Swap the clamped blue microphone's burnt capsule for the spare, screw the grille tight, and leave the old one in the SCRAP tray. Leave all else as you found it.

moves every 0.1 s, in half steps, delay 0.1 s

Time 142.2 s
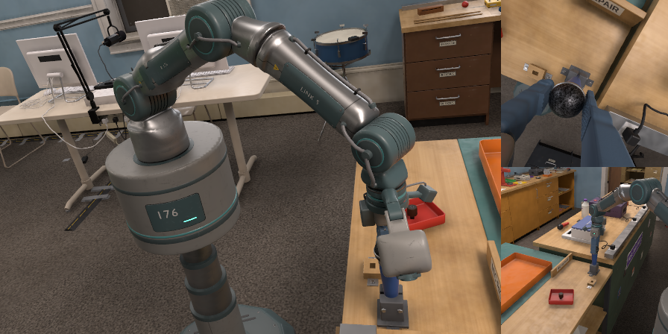C528 R535650413500600500486500401051e476542474

R496498504500506500500
hold
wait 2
R498498504500502500515
hold
hold
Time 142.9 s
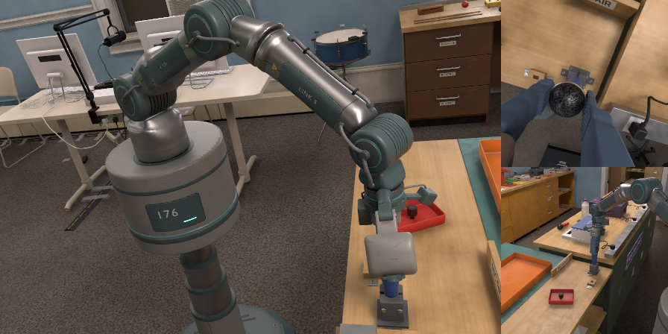C528 R535650414500600501480501402050e476541474

hold
hold
hold
R497490501
R496474496
R496448494498498499510
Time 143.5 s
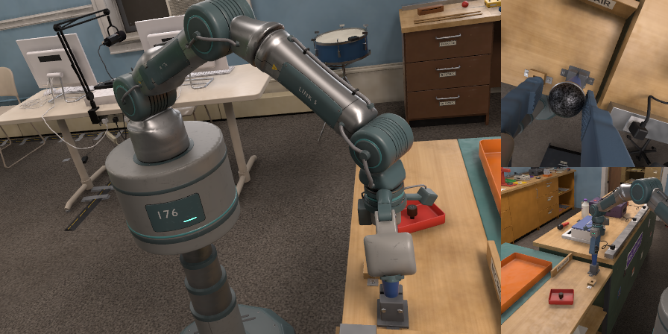C528 R535650413500600501479501402066e476541474

R496422496498494499500
R493410505494474495519
R487412518488442492500
R479428532481418488511
R475448541478408491500
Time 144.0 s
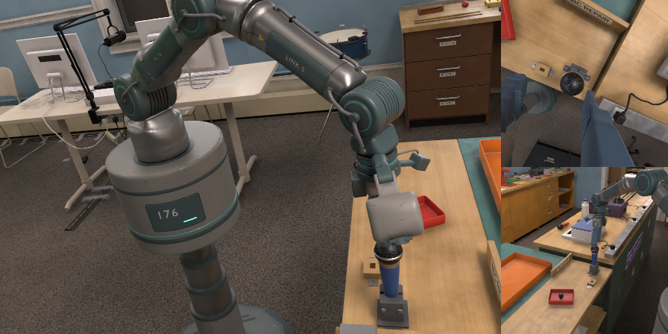C528 R534633414503600497499497400085e471529479

R470466547474406494500
R466476550473406496500
R464478554470406498500
R462476555466408501500
R462478557470418503500
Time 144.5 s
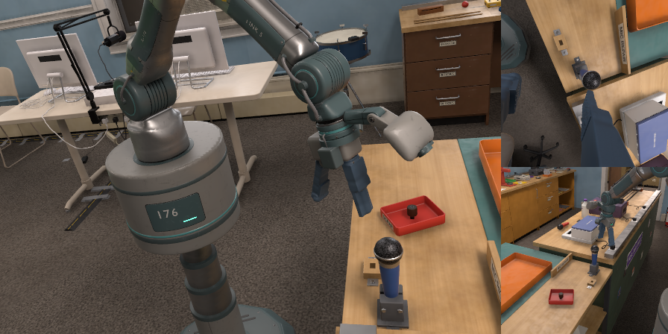C528 R526624425518597482572474435090e459508493

R464480554475434505500
R474486538482458504500
R487492521
R495496506500496500500
hold
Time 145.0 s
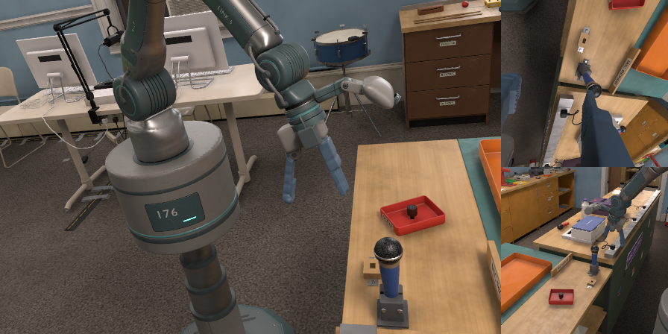C528 R520620436527593473593468483090e450499503

hold
hold
hold
hold
hold
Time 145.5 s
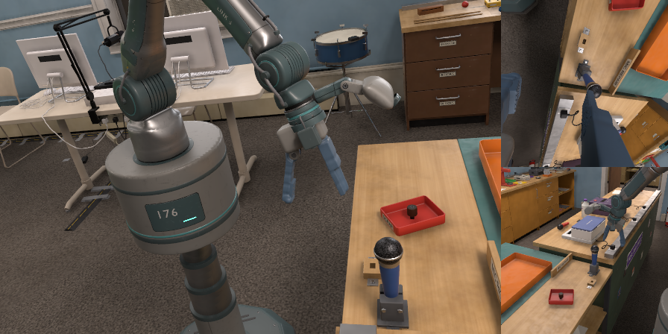C528 R520620436527593474593468483090e450499503

hold
hold
hold
hold
hold
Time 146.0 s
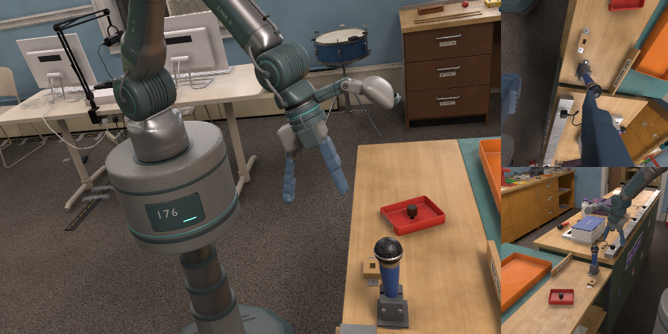C528 R520620436527593474593468483090e450499503

done
